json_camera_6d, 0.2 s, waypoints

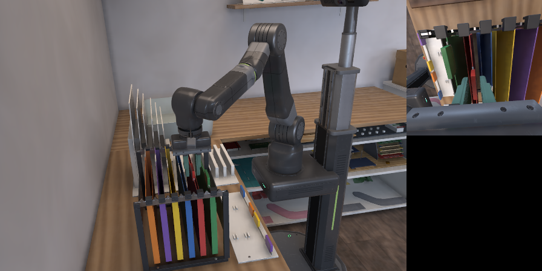R -32 108 1002, 3 89 46, -99 10 -13, 22. Base. Camera 766, -5 -92 -40
{"arm": {"position": [-0.032, 0.108, 1.002], "rotation": [0.160, 0.452, -0.878, -0.987, 0.103, -0.126], "gripper": 0.022}, "base": [0.000, 0.000, 0.000]}

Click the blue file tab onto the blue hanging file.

{"arm": {"position": [-0.030, 0.080, 0.993], "rotation": [0.163, 0.438, -0.884, -0.986, 0.105, -0.130], "gripper": 0.026}, "base": [0.000, 0.000, 0.000]}
